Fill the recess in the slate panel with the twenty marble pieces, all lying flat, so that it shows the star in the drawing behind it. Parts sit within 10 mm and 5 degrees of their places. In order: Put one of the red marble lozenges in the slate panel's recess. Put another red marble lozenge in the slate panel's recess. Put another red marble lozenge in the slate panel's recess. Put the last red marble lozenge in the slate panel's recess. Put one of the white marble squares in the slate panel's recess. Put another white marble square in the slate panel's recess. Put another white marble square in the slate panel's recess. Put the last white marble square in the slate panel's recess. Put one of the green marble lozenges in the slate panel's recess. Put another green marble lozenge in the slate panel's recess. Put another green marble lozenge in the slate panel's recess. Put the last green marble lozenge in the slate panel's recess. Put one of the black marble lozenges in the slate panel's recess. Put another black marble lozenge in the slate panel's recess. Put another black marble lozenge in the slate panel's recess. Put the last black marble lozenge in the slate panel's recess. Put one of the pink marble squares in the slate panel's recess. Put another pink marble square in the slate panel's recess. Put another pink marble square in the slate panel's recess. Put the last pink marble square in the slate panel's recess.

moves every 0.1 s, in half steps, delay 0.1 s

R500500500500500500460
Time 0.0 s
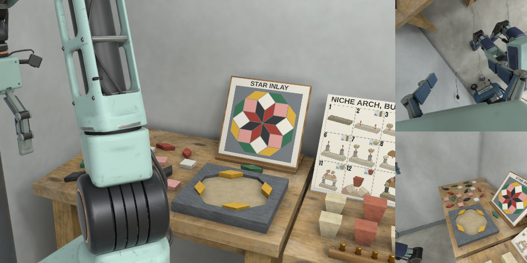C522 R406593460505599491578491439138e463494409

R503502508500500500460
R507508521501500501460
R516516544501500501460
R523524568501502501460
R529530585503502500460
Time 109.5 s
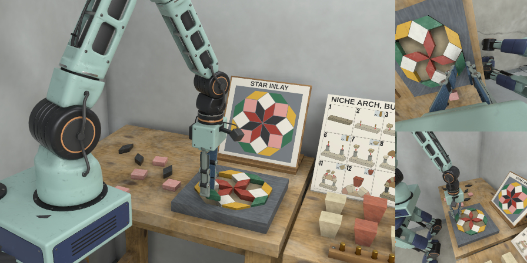C522 R512642513500600500463499407028e472500484

R500510500
R500512500500500500500
R500512500
R500510500
R500510500
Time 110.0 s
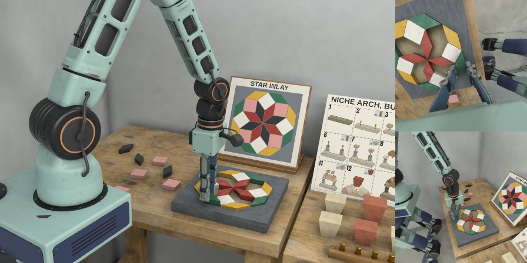C522 R512646513500600500463500407028e474501486

R499510501
R499508501
R500502500
hold
hold
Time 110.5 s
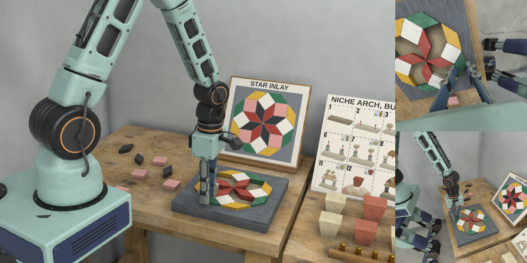C522 R512647513500600500463500407028e475502486

R500500500500500500510
R500500500500500500507
hold
hold
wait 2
R500488500
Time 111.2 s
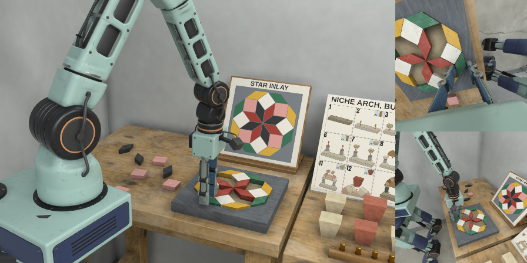C522 R512647513500600500463500407035e475502486

R494476503500498500500
R475464509500490500500
R452458518500482500508
R432466526500472500500
R421480532500466500500
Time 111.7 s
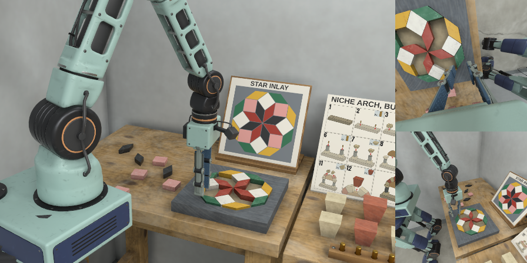C522 R504639516500600501472501404037e465496482

R416492535500464500500
R413498535500464500500
R416500535499464501500
R413500535499464501500
R416500535501466501500
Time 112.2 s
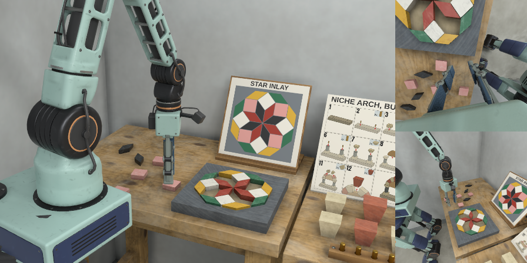C522 R481637526500600500506500400043e455494482

R413500535501464501500
R416500535499464501500
R413500535499464501500
R413500535501464501500
R416500535501464501500e489504517
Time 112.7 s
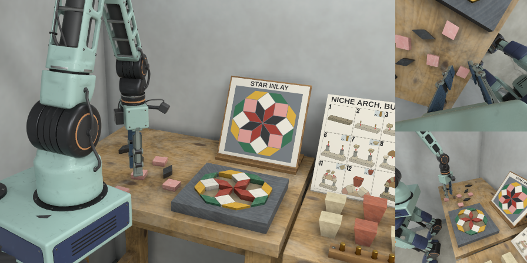C522 R457637535500600500539499408043e449494486

R414500536500462503500
R414502536500464503500
R414506536501464501500
R416510535501464501500
R416518535501464501500
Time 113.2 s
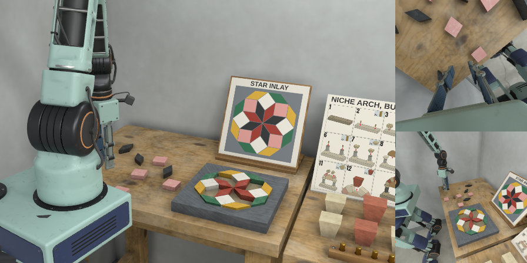C522 R433638545500600500569500428043e444498495

R421524532500464500500
R434526528500464500500
R448526522501468501500
R463520515501474501500
R480512509501484501500
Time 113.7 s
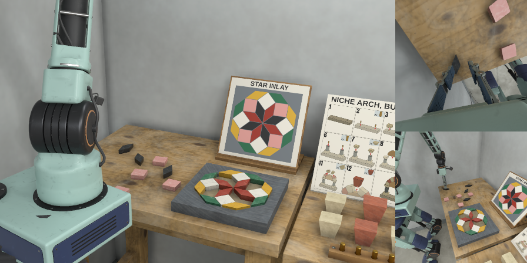C522 R415645552500600500588500453043e439504506

R490506504501492501500
hold
hold
hold
R500510500499500501500
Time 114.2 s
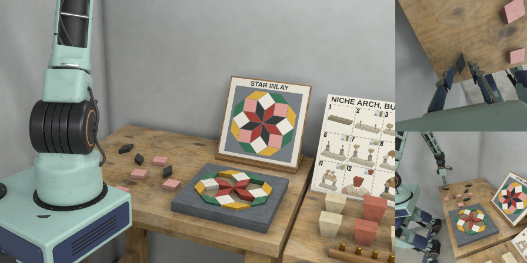C522 R413646553500600500591500458043e439504507

R500522500
R499526501
R499520501
R500516500
R501510501500498500482
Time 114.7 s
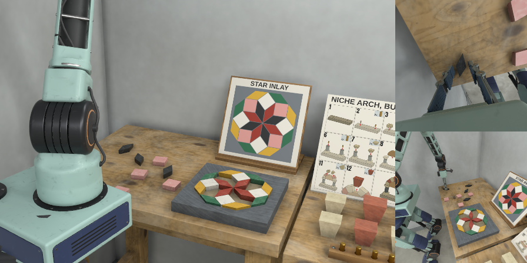C522 R413651553499600499591501458043e438508511

hold
R500502500
hold
hold
R500490500
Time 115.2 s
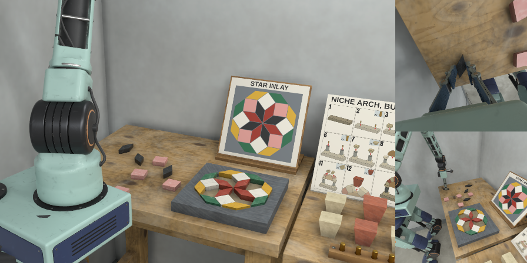C522 R413652553499600499591500459028e438508512

R503478497500502500496
R516458496500504500500
R532444493500508500500
R562446485500512500500
R586458481500516500500
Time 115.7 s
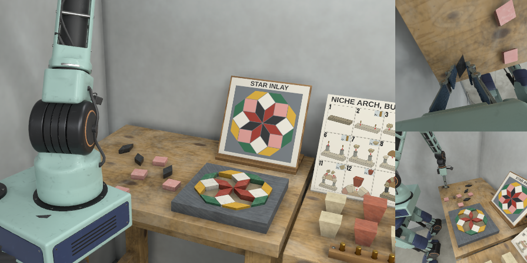C522 R420641551499600500589501454028e442501501

R600476478499520501500
R604492476499520499500
R607500476499520499500
R607500476499520499500
R607500476499520499500
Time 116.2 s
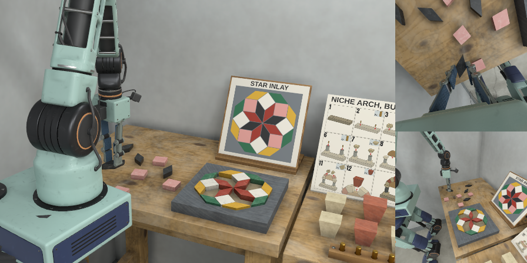C522 R449638545498600500578501438028e452497492

R604500476500520497500e538498481
R609500475500520497500e541500481
R609500475500520500500e537502485
R607500476500520500500e534506488
R607500476499520499500e535508490
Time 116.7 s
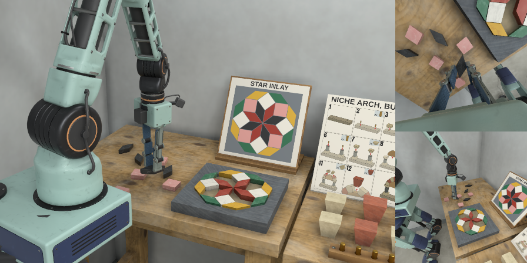C522 R479638539498600500565501424028e463498487

R604500476500520497500e538510492
R606502478500520497500e540510494
R604506476499520499500e541516498
R600508478500518500500e542518500
R589510481501518499500e538518501
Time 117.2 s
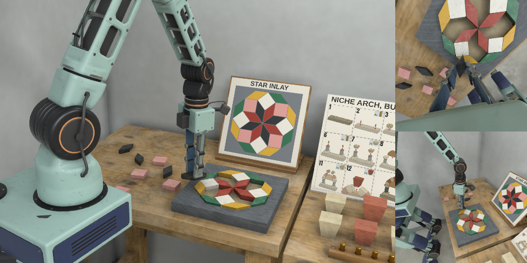C522 R508639532498600500550501413028e475502486

R572510484500518497500e531516502
R551508488500516497500
R530506493500510497500
R514502497
R503500500
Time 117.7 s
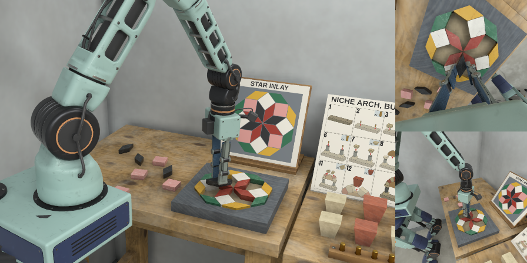C522 R521641529500600500539500408028e481505486

R499500501500500500500
hold
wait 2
R500502500
R499506499
R499508499
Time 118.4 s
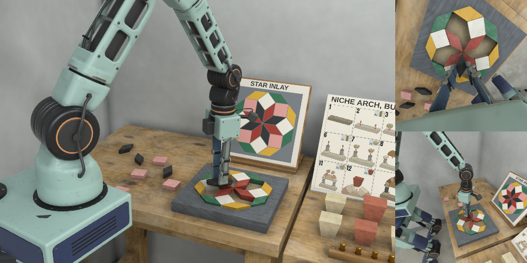C522 R520642529500600500539500408028e481505486

R500510500
R500510500
R500510500
R500508500
R500508500
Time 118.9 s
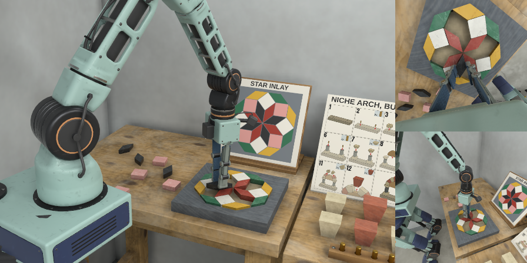C522 R520644529500600500539500408028e482506488

R500508500
R500508500
R500506500
hold
hold
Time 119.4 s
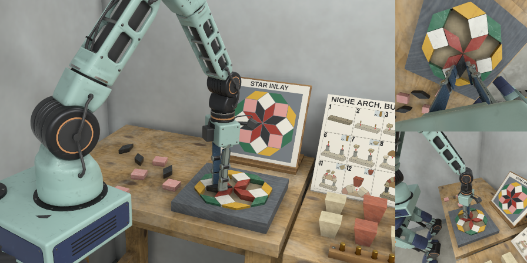C522 R520646529500600500539500408028e483507488

hold
R500500500500500500510
R500500500500500500506
hold
hold
hold
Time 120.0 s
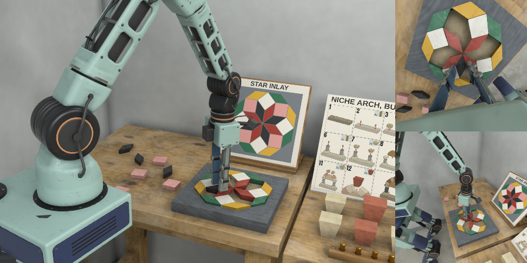C522 R520646529500600500539500408034e483507488

hold
R499486501
R493472504
R472464523500494500500
R452464546500488500508
R434476562499480501500
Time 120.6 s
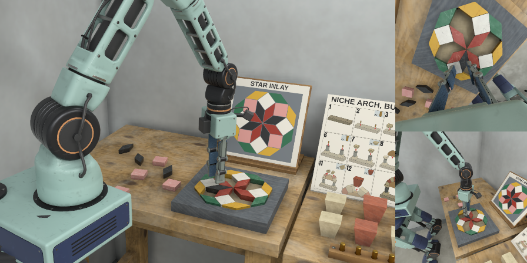C522 R515639534500600501543501410034e477503488

R426488570499476501500
R422498572500476500500
R423504570500476500500
R426514570501474501500
R430524566501474501500
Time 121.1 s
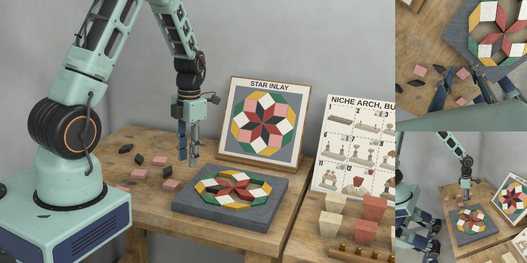C522 R494639554499600500563500423042e471505497

R440530556500476500500
R451530544500476500500
R468524530503482500500
R480516517503488500500
R493506507
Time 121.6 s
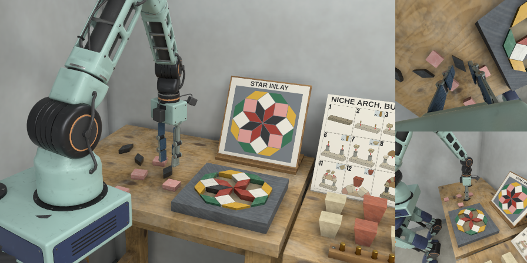C522 R482646564500600500577500436042e469510506

hold
hold
R500500500
R500502500
R500512500
R500520500
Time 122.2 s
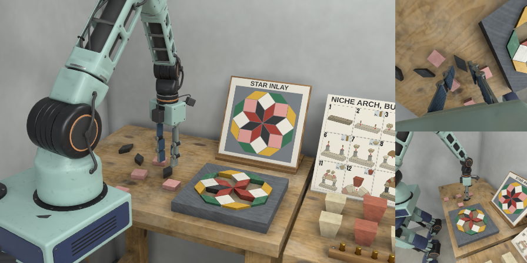C522 R482646565500600500577500436042e470511507

R500524500
R500520500
R500516500
R500508500500500500483
R500504500
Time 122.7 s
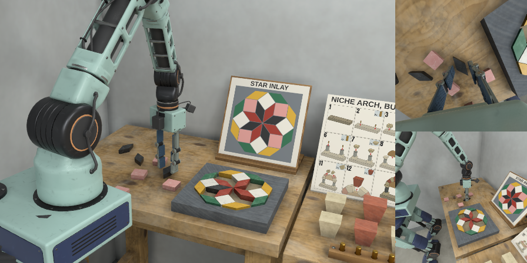C522 R482652565500600500577500436042e471513509

hold
hold
hold
hold
R500502500500500500496
hold
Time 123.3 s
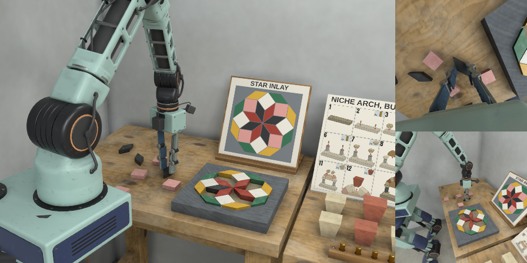C522 R482652565500600500577500436028e471514510

hold
R500492500
R501480499
R508460491500498500500
R520446480500496500500
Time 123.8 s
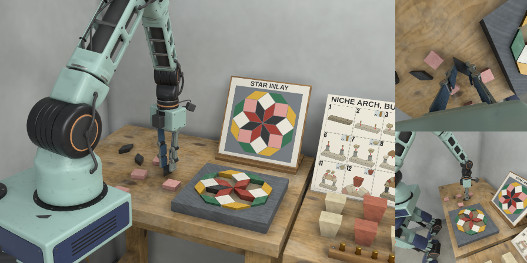C522 R482648564500600500577500437028e470511507

R539446463499492501500e516470446
R556458448499490501500
R569474438499488501500
R570490431500488500500
R571498433500488500500
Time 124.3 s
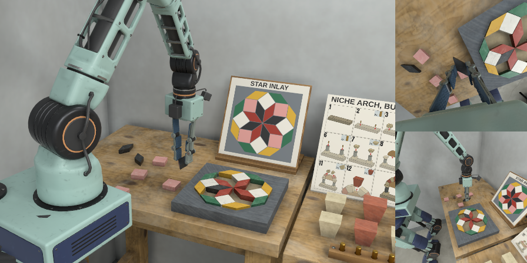C522 R498638550499600501583501444028e475504492

R573500431500488500500
R573502434499488499500
R574504433499488499500
R571506433500488500500
R570508434500490500500
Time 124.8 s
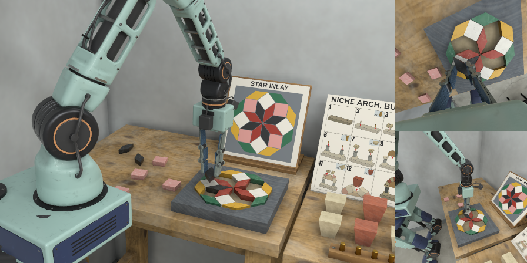C522 R518639531499600501589501455028e483504482

R562510443499490499500
R549510456499488499500
R535508470499490499500
R521506481
R508502491
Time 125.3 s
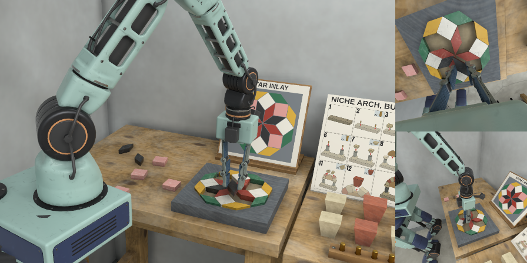C522 R530641520499600500593501462028e489506477

hold
hold
R500500500500498500500
hold
hold
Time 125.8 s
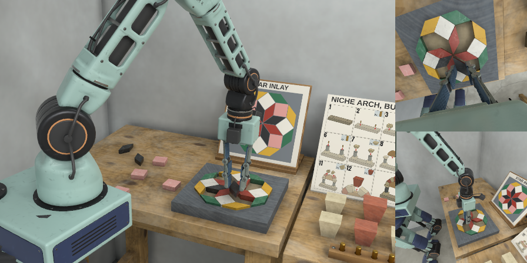C522 R530641520499600500593501463028e489506477

hold
R500504500
R497508500
R497510500
R500510500
R500508500
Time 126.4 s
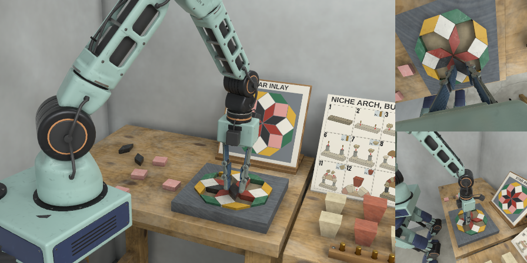C522 R530643520499600500593501463028e490507477

R500508500
R500510500
R500510500
R500508500
R500506500
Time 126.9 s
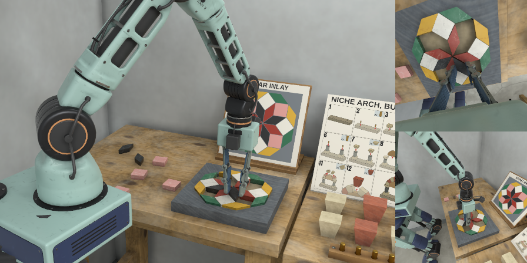C522 R530646520499600500593501463028e491508478

hold
hold
hold
R500500500500500500510
R500500500500500500506
hold
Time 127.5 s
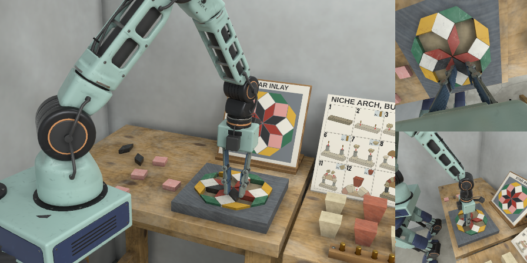C522 R530646520499600500593501463034e491508478

hold
hold
hold
R499486501
R493474504
R472466523500498500500
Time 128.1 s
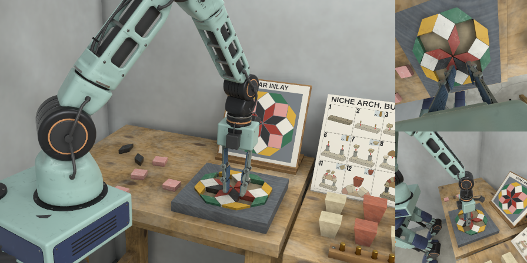C522 R529643520499600500593501463034e489507478

R451464544500496500509
R436472560500494500500
R426486567500494500500e473492524
R423496570500494500500
R422500572500494500500
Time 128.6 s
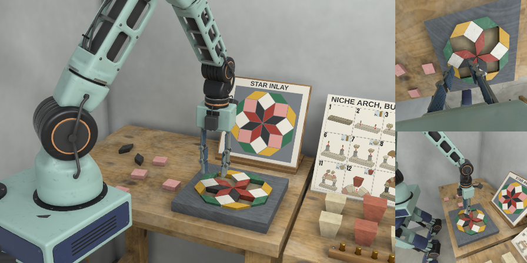C522 R512637536500600500595500468043e481503483

R420500573501494501500
R423500570501494501500
R423500570500492500500
R422500572500492500500
R423500570501494501500
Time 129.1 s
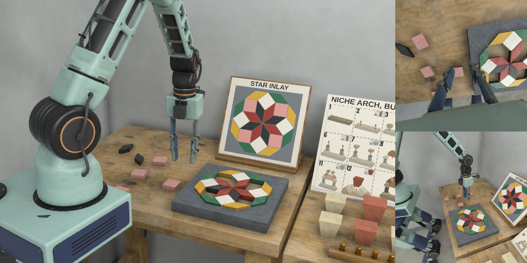C522 R490637555500600500597500474043e474505495

R422500572501494501500
R420504570500494500500
R422508569500494500500
R424516569501492501500
R431524564501492501500
